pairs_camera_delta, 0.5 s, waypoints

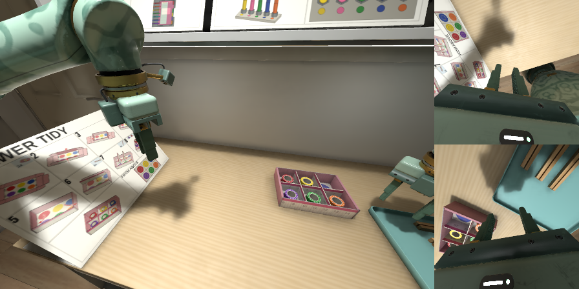R 487 159 383, 0 83 56, 51 48 -71, 53. L -147 13 309, 1 83 56, 69 40 -60, 24. Base. Camera 1237, 0 -83 -55

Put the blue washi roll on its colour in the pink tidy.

R: position x=+110 y=+32 z=-48 rotation rx=+0.0 ry=+0.3 rz=-0.5 grip=+4 | L: position x=+0 y=+0 z=+0 | base forward=+0 left=+0 turn_left=+0.0
